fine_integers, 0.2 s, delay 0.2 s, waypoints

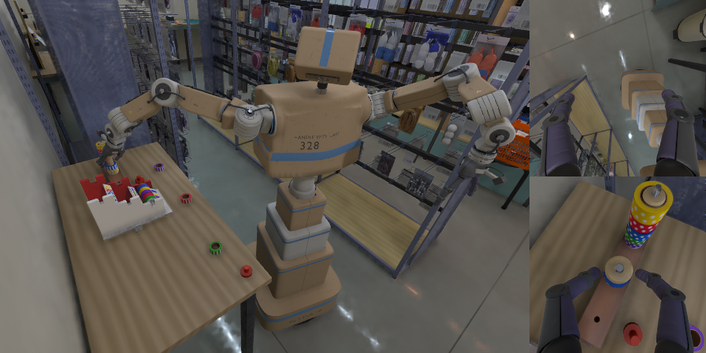R -313 -806 88, -44 -37 -82, -65 76 0, 52, tips 0 -34 146, 0 34 146. L 453 279 235, 0 0 -100, 0 -100 0, 126, tips 0 75 146, 0 -74 147. Base. Camera 830 -544 772, -74 31 -60, 35 93 5
-31327,-80615,8831,8790,-23947,2786,5184,0,-3429,14595,0,3415,14630,45291,27934,23479,-31393,7,23,12610,0,7455,14602,0,-7404,14656,0,0,0

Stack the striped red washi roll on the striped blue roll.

-28637,-79169,16130,8792,-23961,2797,6383,0,-4045,14587,0,3994,14622,45331,27974,23475,-31410,5,13,12610,0,7455,14602,0,-7404,14656,-1,-1,-1
